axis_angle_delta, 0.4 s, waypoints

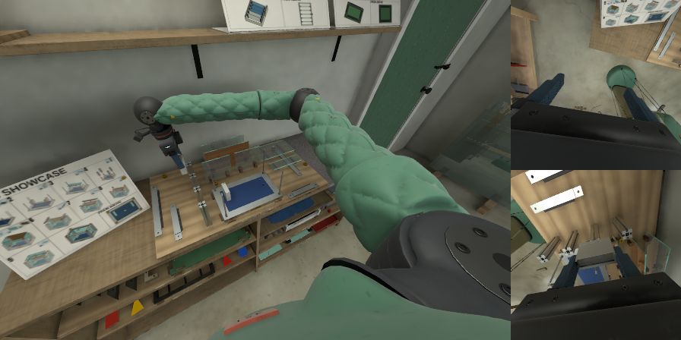R 730 -1 1099, 0 -14 -99, 100 -7 1, 63. L 496 603 1434, 0 0 -100, 0 -100 0, 110. Base. Head -27 43. Camera 136 -30 1539, 64 -33 -69, -45 -89 1

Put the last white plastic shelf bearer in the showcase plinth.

right position: -2.5 -10.1 0.9; rotation: 0.20 0.34 0.92 1.3; gripper: 5.4
left position: -0.1 -0.2 0.1; rotation: 1.00 -0.06 -0.03 0.1
base: 0.0 0.0 0.0
head: 0.1 0.0
